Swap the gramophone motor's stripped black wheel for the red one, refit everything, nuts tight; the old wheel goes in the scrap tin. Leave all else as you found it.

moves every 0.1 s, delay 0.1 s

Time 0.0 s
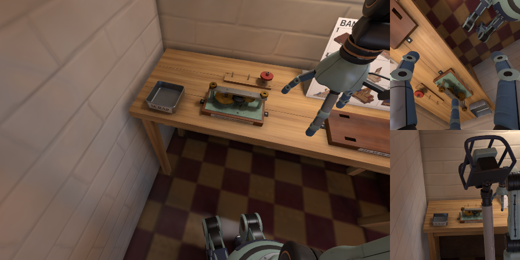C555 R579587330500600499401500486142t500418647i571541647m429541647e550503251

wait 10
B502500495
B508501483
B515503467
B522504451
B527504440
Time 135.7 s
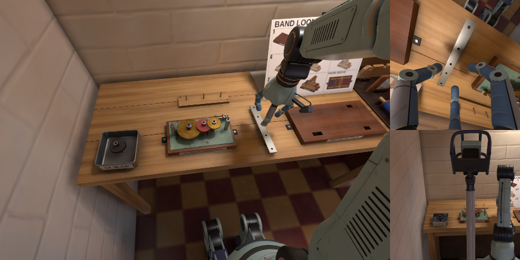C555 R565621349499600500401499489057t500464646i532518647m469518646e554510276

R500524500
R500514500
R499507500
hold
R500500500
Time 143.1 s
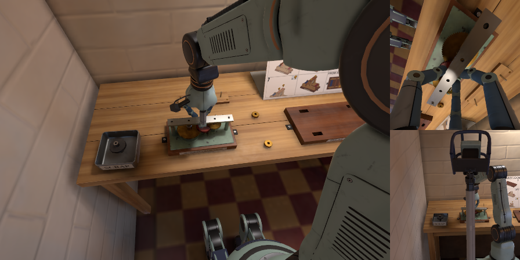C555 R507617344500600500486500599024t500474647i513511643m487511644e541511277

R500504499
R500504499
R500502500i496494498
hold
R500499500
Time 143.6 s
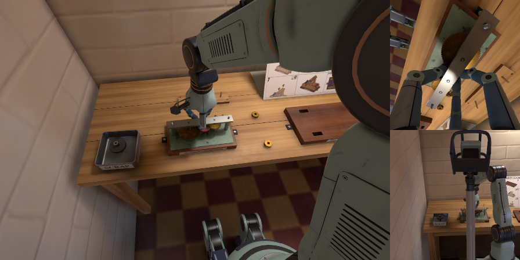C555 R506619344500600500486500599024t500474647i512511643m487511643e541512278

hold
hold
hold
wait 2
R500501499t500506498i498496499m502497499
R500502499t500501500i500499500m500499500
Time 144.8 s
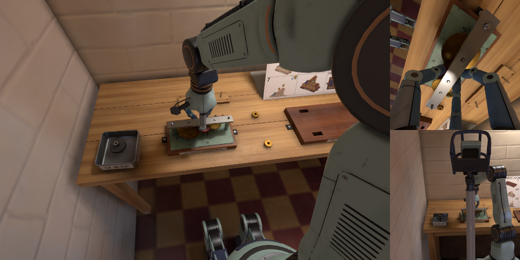C555 R507619344500600500486500599038t500467647i519515645m481515644e541512278

hold
R500498500t500506500i498497501m501497501
R500493500i497497501m502498501
R501485500t500506500m503498501
R502477501t500503499i498498499m502499499
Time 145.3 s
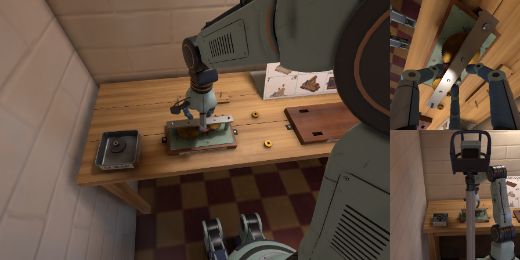C555 R507618344500600500486500599047t500468647i527516647m473516646e541511277

R510475504t500507498i493496497m507496498
R525479510t500501500i499500500m501499500
R538487514
R544495517t500497501
R546500518
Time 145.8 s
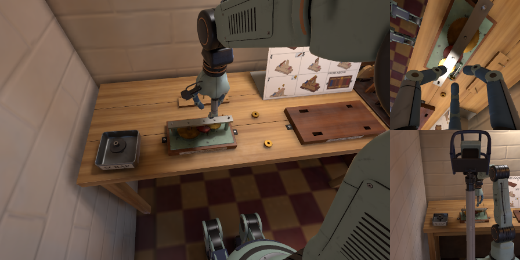C555 R519607349500600500486500599040t500472647i524514646m476514646e546509274

R547501518i501500500
R547501518
R547501518
R546503518
R546504518
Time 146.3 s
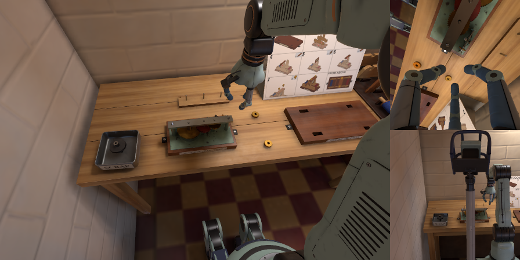C555 R542607358499600500486500599042t500471647i525514647m475514646e550511278

R543512517
R535525513
R524534510
R512538505
R504537502
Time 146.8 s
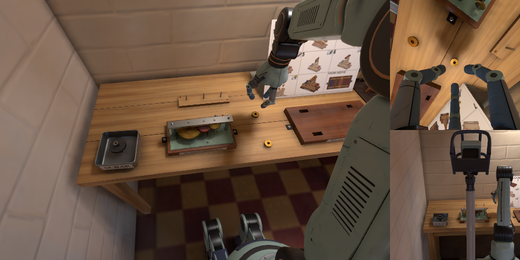C555 R563620366499600500486500599042t500471647i525514647m475514646e555517290

R500529500
R499520499500501499500
R499510500
R500505500
hold
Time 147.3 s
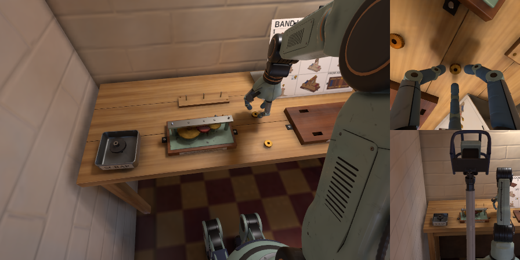C555 R564631366500600500487500599042t500471647i525514647m475514646e555520294

hold
hold
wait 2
R500504501
R500509502
R500513502
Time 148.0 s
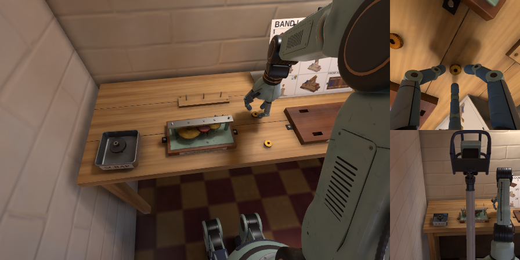C555 R564632366500600500487500599042t500471647i525514647m475514646e555521295

R500515501
R500512500
R500507500
hold
hold
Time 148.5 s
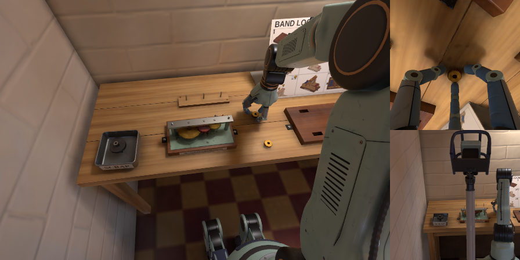C555 R564639366500600500487500599042t500471647i525514647m475514646e556523298

Rt500505500i496498500m504498500
hold
Rt500505500i496498500m504498500
Rt500505500i496497500m504498500
Rt500505500i496497500m504498500
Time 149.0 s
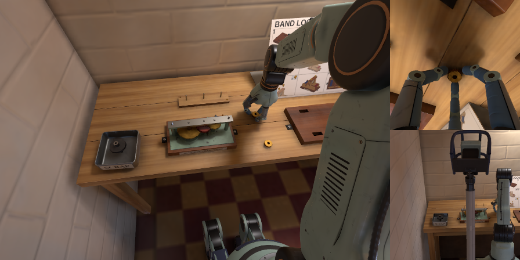C555 R564639366500600500487500599031t500477647i521512647m479512647e556523298

Rt500505500i496497500m504498500
Rt500505500i495498500m504498500
Rt500500499i495498500m500499500
Rt500504498i495497498m505497498
Rt500508496i491494494m511494494
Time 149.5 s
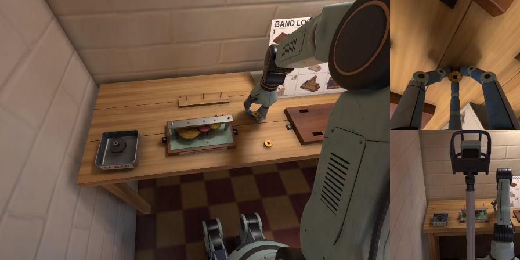C555 R564639366500600500487500599025t500480647i517510647m481510647e556523298

Rt500511496i489493494m513493494
Rt500508497i492495495m510494495
hold
hold
R500494500i491495496
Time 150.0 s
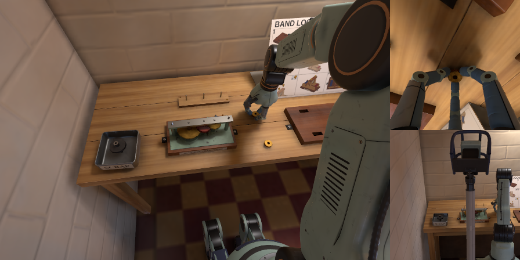C555 R564639366500600500487500599023t500481646i517509646m483510646e556523298

R500487500500498500500
R500479500500487500500
R500472500500475500500
R500465500500464500500
R499461499500456500500t500508496i490495495m510493495
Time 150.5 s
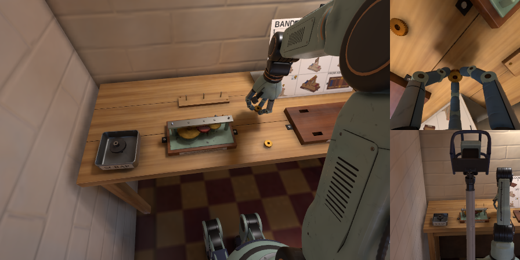C555 R564628366500600500462500592023t500481646i517509646m483510646e555520294

R495459497500452500500t500510496i488494494m512492494
R489462493500452500500t500511495i487493493m513492493
R480469487500451500500
R473478481500451499500
R468487479500452499500i488493494
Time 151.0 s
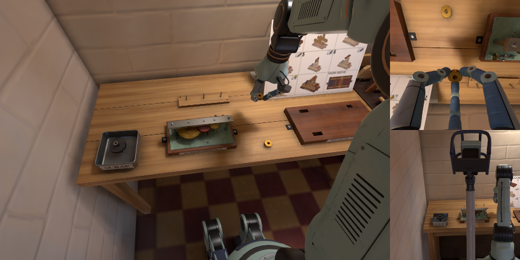C555 R557609362500600500404500526022t500482646i516509646m483510646e553513283

R466494478500453500500
R464496477500451500500
R465497477500452500500
R469500479499453500500
R472503482499451500500
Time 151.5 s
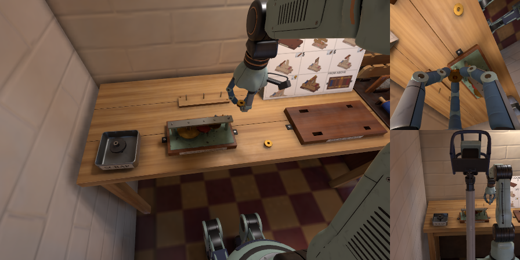C555 R537606349501600500426501433022t500482646i517509646m483510646e550508270

R480508488500452500500
R489512492500454501500
R495510497500464501500
R498505499500476500500
R500502500500488500500
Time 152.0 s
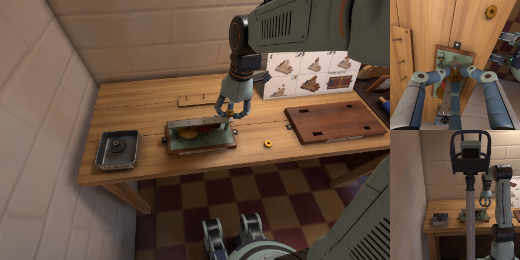C555 R531610345500600500487500401022t500482646i517509646m483510646e549507269

hold
hold
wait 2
R500501501
R501503501
R502504501
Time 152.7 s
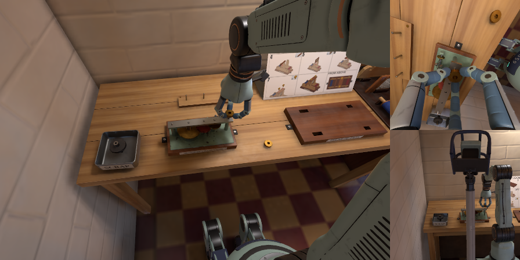C555 R531611345500600500493500400022t500482646i517509646m483510646e549508270

R501504501
R500504500m512491493
R500505500
R500504500
R500504500
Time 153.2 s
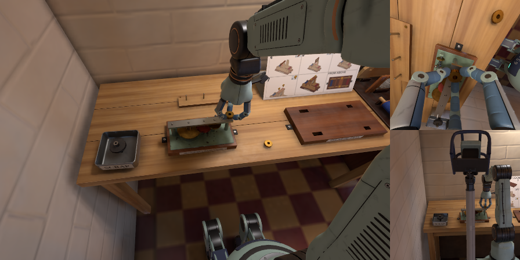C555 R531613345500600500493500400022t500482646i517509646m483510646e548508271

R500503500
R500502500
hold
hold
R500501500500523500500t500512495i487493494m514491493
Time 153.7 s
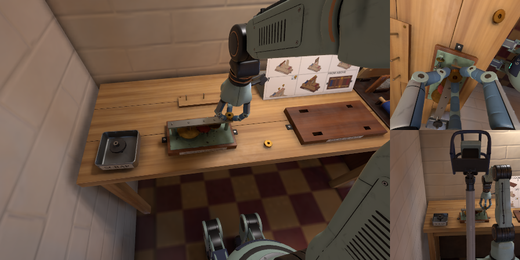C555 R531614345500600500493500400022t500482646i517509646m483510646e548508272

R500501500500545500500t500513494i486492493m515490492
R500501500499554500500i485492493
R500501500499554501500
R500501500500554500500
R500501500500554500500
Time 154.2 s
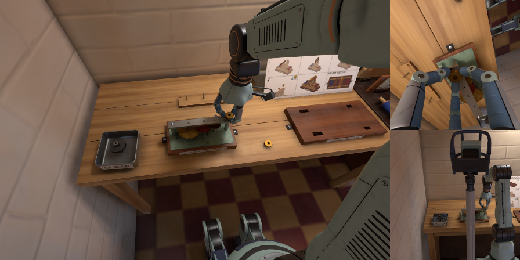C555 R531614345500600500421500439022t500482646i517509646m483510646e548508272

R500501500500554501500
R500501500500554501500
R500501500499554500500
R500501500499554500500
R500501501500555500500
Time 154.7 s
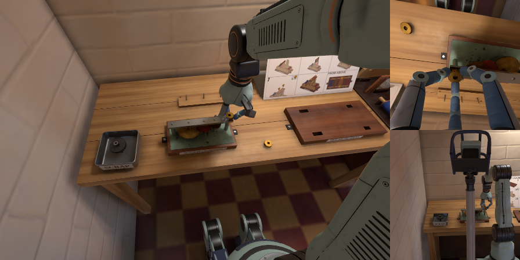C555 R531614345500600500411500545022t500482646i517509646m483510646e548508272

R500501501500554501500
R500501501500555501500i484493492m513489492
R501501501500554500500
R501501500500554500500
R501501501500555501500
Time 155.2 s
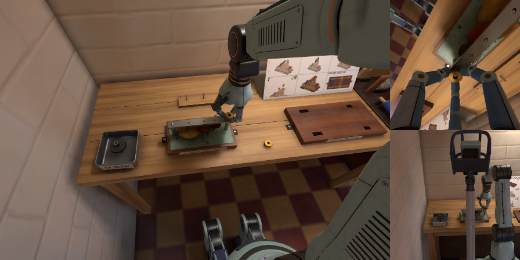C555 R531614345500600500491500600022t500482646i517509646m484510646e548508272

R501501501500554501500
R501501501499554500500
R501501500499554500500
R501501500500554500500
R501501500500555500500
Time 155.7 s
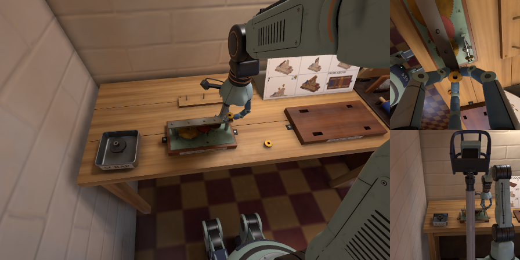C555 R531614345500600500580500560022t500482646i517509646m484510645e548508272

R501501500500555500500
R501501500500555500500
R501501500500554500500
R501501500500554500500
R501501500499555500500t500510496i488495495m510492495
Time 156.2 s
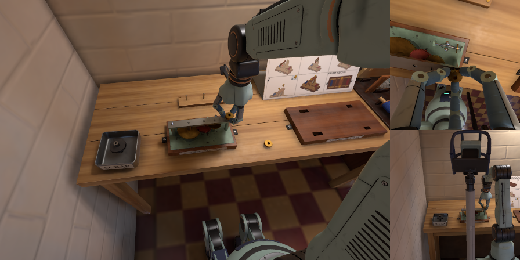C555 R531614345500600500596500472022t500481646i517509646m483510645e548508272

R501501500499555501500t500503499i496498499m504497499
R501501500500550500500t500499500i501500500m499501500
R501501499500532500500t500497500i503502500m498501500
Rt500497500i504502500m497502500
R500501500m498501500
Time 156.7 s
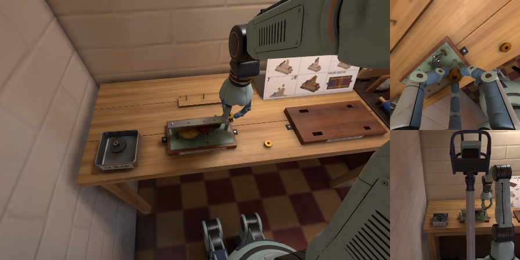C555 R531614345500600500547500412027t500478647i519510646m481511646e548508272

R500500500500500500500m499500500
R500500500500496500500t500499500i501501500
R500500500500477500500t500498500m499500500
R500500500500457499500i500501500m499501500
R500500500501448499500
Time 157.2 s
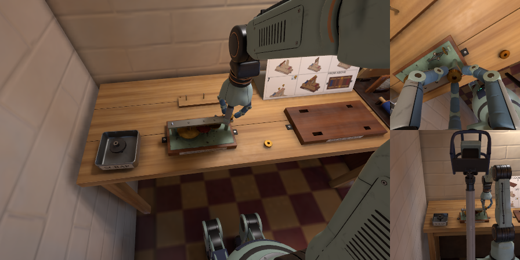C555 R531615345500600500567500425032t500476647i521511646m479511646e548508272

R500500500501446500500i501501500
R500500500500446500500
R500500501500446500500
R500500501500446500500
R500500500500446500500
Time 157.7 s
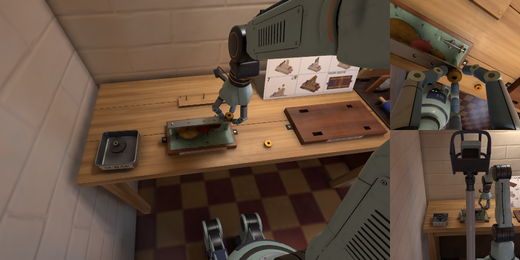C555 R531615345500600500596500528034t500475647i522512646m479512646e548508272

R500500499500446500500
R500500500501446500500
R500500500501445500500
R500500500500445499500
R500500500500445499500
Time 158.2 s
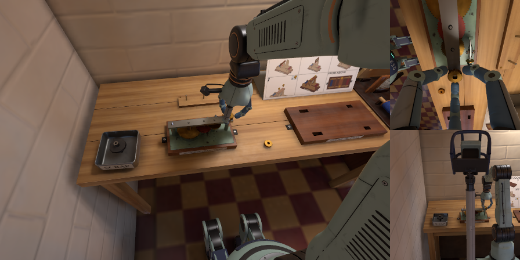C555 R531615345500600500526500597034t500475647i522512646m479512646e548508272

R500500500500445500500
R500500500500447500500
R500500500501446500500
R500500500501446500500
R500499500500446499500
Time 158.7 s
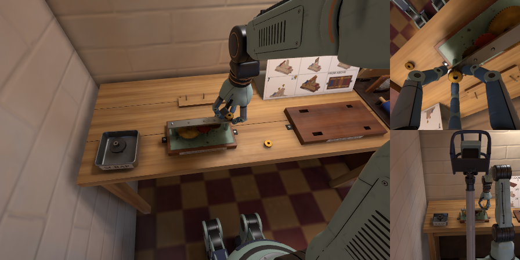C555 R531615345500600500438500578034t500475647i522512646m479512646e548508272

R500499500500447499500
R500500500500446500500
R500500500500445500500
R500500500501446499500
R500501500501445500500
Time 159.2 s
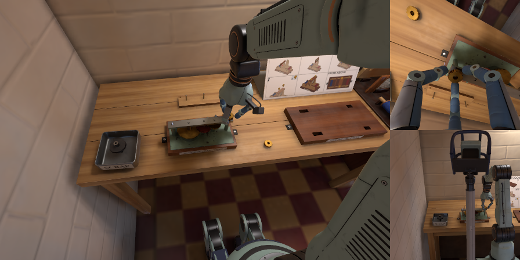C555 R531614345500600500403500477034t500475647i522512646m479512646e548508272

R500500500500446500500
R500500500500447499500
R500500500501446499500t500505500i496498500m503498500
R500500500501445500500
R500500500500450500500t500505500m503498500
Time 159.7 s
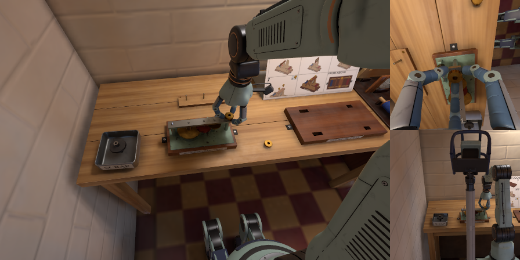C555 R531614345500600500469500405028t500479647i520511646m480511646e548508272

R500500500500469500500t500505500i496498500m504498500
R500500500500490500500t500500499i496498500m500501500
R500500499500498500500m499501500
Rt500505498i497498498m505498498
Rt500511496i492495495m511494495
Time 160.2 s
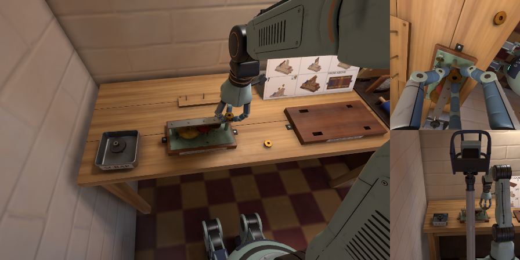C555 R531615345500600500497500400025t500479646i517509647m481511646e548508272

R500500500500504500500t500509498i495497497m508495497
R500500500500523500500t500509497i493496497m508494497
R500500500500543500500t500510496i491495496m509493496
R500500500500553500500t500511496i490494495m510492495
R500500500499555500500t500512495i488493494m512491494
